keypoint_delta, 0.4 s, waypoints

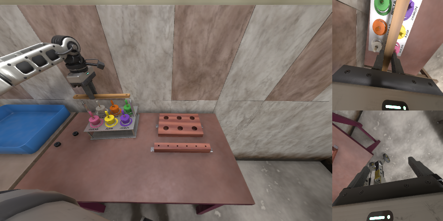R 449 288 26, 0 100 0, 81 0 -59, 110. L -350 307 440, 0 100 -1, 4 -1 -100, 21. Base. Camera 1341, 0 68 73, 100 0 0

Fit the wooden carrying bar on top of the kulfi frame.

R500500500 L507504520499500513499500491 B500500500
